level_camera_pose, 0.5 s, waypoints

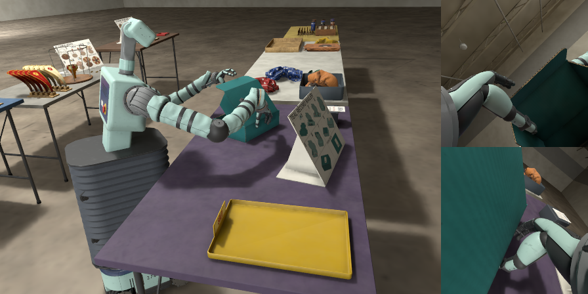R 161 638 1579, -16 97 16, 72 0 70, 56, tips 13 5 104, 18 74 105, 3 74 105. L 26 480 1787, 61 41 -68, -27 91 31, 81, tips 13 11 103, 17 -86 105, 3 -89 105. Base. Camera 698, -3 43 90, 100 6 0
R540659645484597516572500570056t500500500i500500500m500500500 L507620697561541432473591531081t500500500i500500500m500500500 B500500500

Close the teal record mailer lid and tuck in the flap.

R540659645484597516572500570057t499499500i499500500 L505607694554562443458578546062t500483502i500505501m500509500
